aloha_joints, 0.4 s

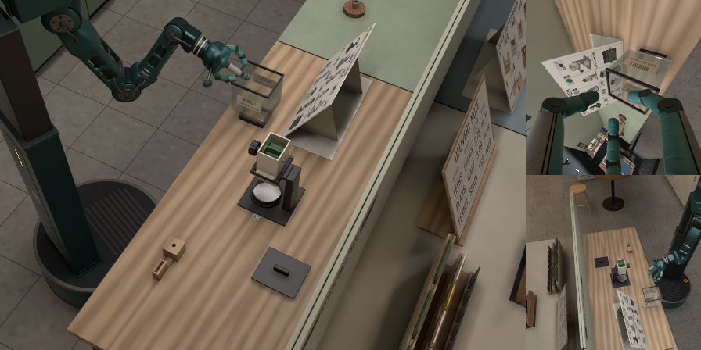R joints 28 17 129 -34 -84 -118, 488 -279 284, 62 -30 -72, 12 95 -29, 50, tips 0 -34 153, 29 17 153, -28 16 153. Torso joints 714. Base. Camera -430 -1370 1733, 40 42 -81, 76 -64 5
[0.482, 0.296, 2.258, -0.595, -1.463, -2.062, 0.34, 0.000, -0.034, 0.153, 0.029, 0.017, 0.153, -0.028, 0.016, 0.153, 0.714, 0.000, 0.000, 0.000]

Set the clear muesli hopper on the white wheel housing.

[0.416, 0.230, 2.175, -0.396, -1.310, -2.078, 0.34, 0.000, -0.034, 0.153, 0.028, 0.017, 0.152, -0.028, 0.017, 0.153, 0.714, 0.000, 0.000, 0.000]
